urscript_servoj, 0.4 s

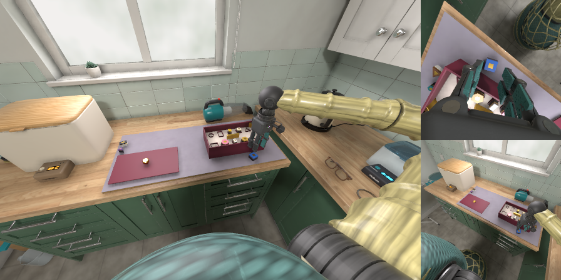R joints 148 80 37 131 -80 -88 34, 508 -405 116, 0 0 -100, -21 98 0, 43. Torso joints 637. Base. Head -20 42. Camera 128 -30 582, 70 -26 -67, -35 -94 0
servoj([2.5913, 1.3985, 0.6503, 2.2916, -1.3975, -1.5434, 0.6005])
rq_move(158)
set_torso([0.637])
set_base([0.000, 0.000, 0.0000])
set_head([-0.3542, 0.7361])

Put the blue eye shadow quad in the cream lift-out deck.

servoj([2.5291, 1.4012, 0.5952, 2.3022, -1.4820, -1.4602, 0.6072])
set_base([0.000, 0.000, 0.0001])
